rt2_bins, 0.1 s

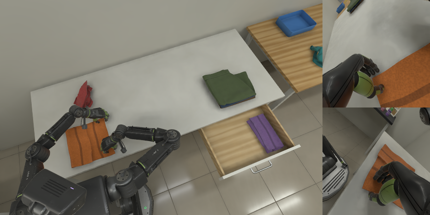R 309 -134 822, -1 4 -100, -4 100 4, 34, tips 15 22 124, 21 71 125, 4 71 125, -13 72 122, -28 74 110. L 526 -122 821, 0 7 -100, -4 100 7, 35, tips 15 -22 125, 21 -71 126, 4 -72 125, -12 -72 122, -27 -74 109. Base. Camera -84 -364 2066, 41 -13 -90, -33 -94 -2

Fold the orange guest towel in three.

0 128 128 127 128 128 128 165 128 128 128 128 128 128 128 128 128 128 128 128 128 128 128 128 128 127 128 128 128 163 128 128 128 128 128 128 128 128 128 128 128 128 128 128 128 128 128 128
